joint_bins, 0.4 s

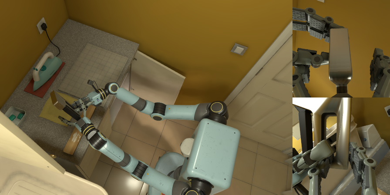R joints 64 -10 60 66 -56 160, 750 47 1230, 52 85 6, 72 -40 -57, 32. L joints 58 -11 83 21 -55 -5, 766 61 1251, 89 -45 -4, 42 87 -26, 104. Torso joints 414. Camera 316 438 2403, 9 -45 -89, -93 -35 9

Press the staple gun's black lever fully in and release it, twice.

126 130 132 123 127 132 0 122 130 167 120 96 141 255 128
